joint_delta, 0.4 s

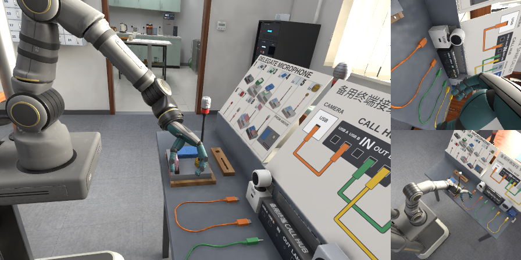R joints 9 7 1 128 96 -42 -112, 429 -186 940, -21 -62 -76, 93 -37 4, 50, tips 12 8 105, 20 71 106, 6 70 105. Torso joints 508. Base. Camera 331 -648 1266, 22 88 -42, 98 -20 8

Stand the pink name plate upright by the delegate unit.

done
